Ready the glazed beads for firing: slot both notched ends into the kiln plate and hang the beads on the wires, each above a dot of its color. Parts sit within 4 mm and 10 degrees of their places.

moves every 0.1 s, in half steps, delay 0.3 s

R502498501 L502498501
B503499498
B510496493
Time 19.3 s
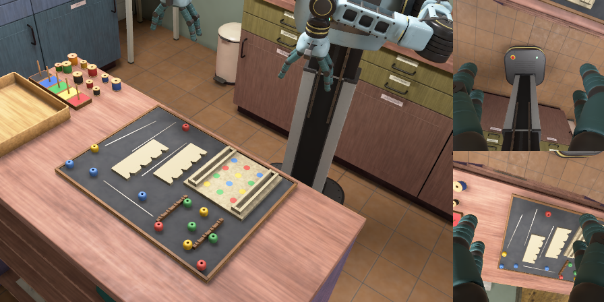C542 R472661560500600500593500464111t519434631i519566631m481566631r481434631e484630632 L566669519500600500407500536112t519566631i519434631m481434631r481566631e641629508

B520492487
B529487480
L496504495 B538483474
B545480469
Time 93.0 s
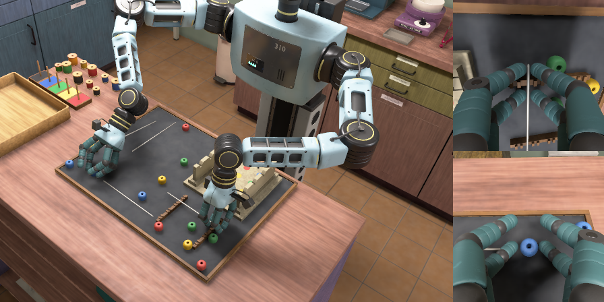C542 R420728477452562437421500561022t518481631i519520631m481520631r481479631e436658579 L508730436494598484440483422002t519509631i519491631m481491631r481509631e588671454

Rm500494498 Lr500493496
R501496502t500504499i500495498m500493498r500506498 L501498502t500497498i500506497m500506497
R501490504t500498501i500502501m500500501r500502501 L501494502i500504498r500494497
R505482503499502496500r500503500 L503486503
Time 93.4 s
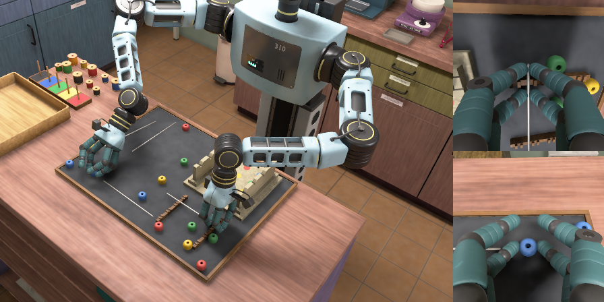C542 R420728477452562437421500561014t518485631i519516631m481517631r481482631e436658579 L508730436494598484440483422000t519507631i519493631m481492631r481508631e588671454

R513474502497504490500r500503500 L506478505
R525468501496508478500m500498499 L508466506501500498500i500502499
R535462500492512467500r500503500 L511454509503500497500
R548460500488518453500m500497499 L515442514507500494500
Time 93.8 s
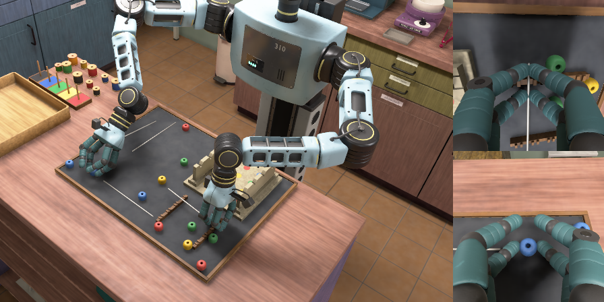C542 R420726477452562437421501561014t518485631i519515631m481518632r481482632e436658579 L508729436494598484440483422000t519505629i519495629m481492631r481508631e588671454

R558462500484522444500m500497499r500504499 L520432519510500493500e499468498
R566464499481526437500 L523424522512500492500
R571468500482528432500m500496499e498494515 L528422523514500490500r500494498
R573470501482528430500e498498515 L525424522512500490500
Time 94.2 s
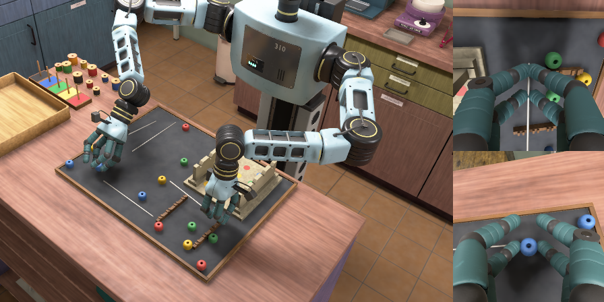C542 R425721477459567438426516566016t518484631i519516631m481518632r481482632e436656581 L510723437495599485439485422000t519505629i519496629m481492631r481508631e589668454

R575470501482526430500 L523432520512498490500
R576472503482526430500m500495498 L520446517508498493500
R576474503482526430500r500504498 L514460513507500494500
R578476502482528430500 L510474507505500496500
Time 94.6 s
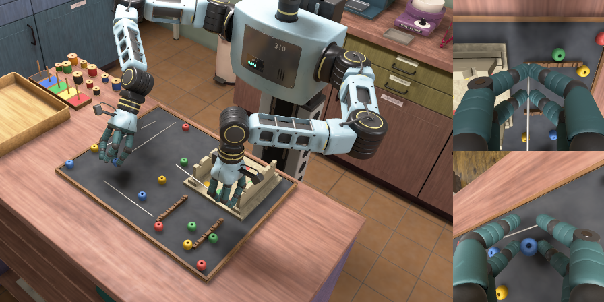C542 R437716477476572436450547572016t518484631i519516631m481518632r481483632e436655584 L514710441500600492439494421000t519505629i519496629m481492631r481508631e590662453

R580476502482528430500 L506486505
R579478500480526433500m500495499
R578482496481524435500r500505499e497520511
R571486494483522441500
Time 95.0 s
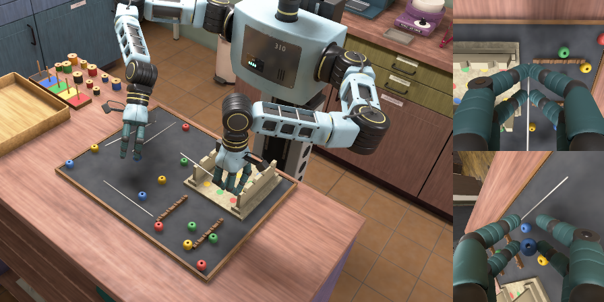C542 R452711477496571429490570571016t518484631i519516631m481517631r481483631e435658589 L516702443504600497439500421000t519505629i519496629m481492631r481508631e590659454

R562490492487520448500m500494498r500505498
R550494492490514459500r500506498
R535498492492510473500
R521498494495506483500
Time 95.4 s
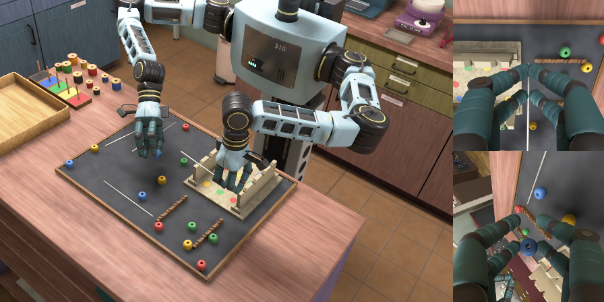C542 R463708476509563422523574563016t518484631i519516631m481517631r481483631e435661590 L516702443504600497439500421000t519505629i519496629m481492631r481508631e589659454

R512500497m500494498
hold
hold
Rr500507498
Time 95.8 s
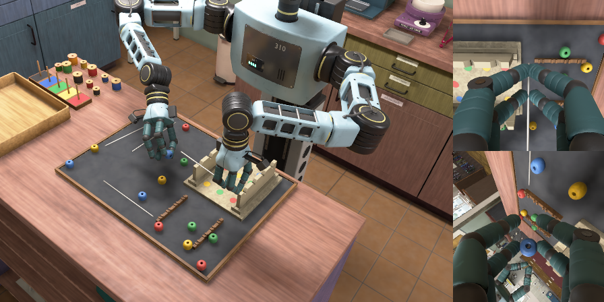C542 R470707474515556419542571557016t518484631i519516631m481517631r481483631e435664589 L516702443504600497439500421000t519505629i519496629m481492631r481508631e589659454

Rm500493498
L501500502
L498510499498500499500
L492524494497500497500
L483546486496500495500
L473564481494500493500
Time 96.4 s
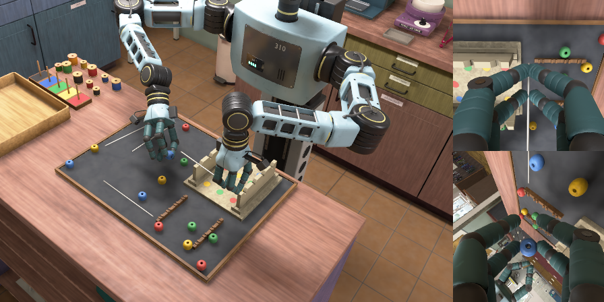C542 R470707474515556418543570556016t518484631i519516631m481517631r481483631e435665589 L516702443504600497439500421000t519505629i519496629m481492631r481508631e589659454

Rr500508498 L468582476491500490500
L465592475491500490500
Rm500492498 L471588479491500492500
L478578483494500493500
